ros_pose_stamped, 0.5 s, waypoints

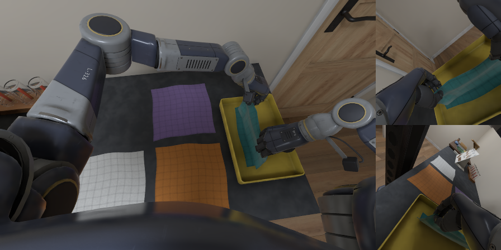R 276 -236 116, 0 0 -100, -22 98 0, 0, tips 16 45 122, 21 57 126, 4 55 125, -13 50 122, -28 52 109. L 468 -192 115, 0 0 -100, -22 98 0, 0, tips 17 -45 121, 21 -58 125, 4 -60 124, -12 -55 122, -28 -56 109. Base. Head 6 64. Camera 95 4 652, 43 5 -90, 10 -99 0
right_pose: {position: {x: 0.2764, y: -0.2361, z: 0.1157}, orientation: {x: -0.110, y: 0.994, z: -0.001, w: 0.000}}
right_gripper: {position: 0.0000}
right_thumb: {thumb_x: 0.0162, thumb_y: 0.0454, thumb_z: 0.1221}
right_index: {index_x: 0.0211, index_y: 0.0573, index_z: 0.1258}
right_middle: {middle_x: 0.0042, middle_y: 0.0546, middle_z: 0.1249}
right_ring: {ring_x: -0.0126, ring_y: 0.0500, ring_z: 0.1217}
right_little: {little_x: -0.0275, little_y: 0.0523, little_z: 0.1092}
left_pose: {position: {x: 0.4675, y: -0.1917, z: 0.1155}, orientation: {x: 0.111, y: -0.994, z: -0.002, w: 0.001}}
left_gripper: {position: 0.0000}
left_thumb: {thumb_x: 0.0168, thumb_y: -0.0446, thumb_z: 0.1212}
left_index: {index_x: 0.0214, index_y: -0.0584, index_z: 0.1251}
left_middle: {middle_x: 0.0038, middle_y: -0.0596, middle_z: 0.1245}
left_ring: {ring_x: -0.0125, ring_y: -0.0552, ring_z: 0.1220}
left_little: {little_x: -0.0279, little_y: -0.0565, little_z: 0.1094}
base: {forward: 0.0000, left: 0.0000, turn_left: 0.000}
head: {pan: 0.101, tilt: 1.120}

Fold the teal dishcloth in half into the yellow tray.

right_pose: {position: {x: 0.2720, y: -0.2124, z: 0.1177}, orientation: {x: -0.089, y: 0.996, z: -0.001, w: 0.000}}
right_gripper: {position: 0.0001}
right_thumb: {thumb_x: 0.0172, thumb_y: 0.0583, thumb_z: 0.1162}
right_index: {index_x: 0.0201, index_y: 0.0449, index_z: 0.1208}
right_middle: {middle_x: 0.0039, middle_y: 0.0516, middle_z: 0.1233}
right_ring: {ring_x: -0.0126, ring_y: 0.0509, ring_z: 0.1218}
left_pose: {position: {x: 0.4641, y: -0.1780, z: 0.1155}, orientation: {x: 0.086, y: -0.996, z: -0.003, w: 0.001}}
left_thumb: {thumb_x: 0.0167, thumb_y: -0.0539, thumb_z: 0.1170}
left_index: {index_x: 0.0207, index_y: -0.0487, index_z: 0.1216}
left_middle: {middle_x: 0.0040, middle_y: -0.0565, middle_z: 0.1232}
left_ring: {ring_x: -0.0125, ring_y: -0.0557, ring_z: 0.1219}
left_little: {little_x: -0.0278, little_y: -0.0574, little_z: 0.1095}
base: {forward: 0.0000, left: 0.0003, turn_left: 0.000}
head: {pan: 0.101, tilt: 1.119}
